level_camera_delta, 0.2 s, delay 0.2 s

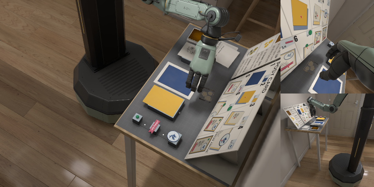R 251 1152 817, 0 100 0, -41 0 -91, 68, tips 20 13 149, 27 100 150, 5 100 150, -16 100 145. Base. Camera 2079, 0 84 55, 100 -1 0

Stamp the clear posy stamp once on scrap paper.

R534566493500499500499t500500500i500500500m500500500r500500500
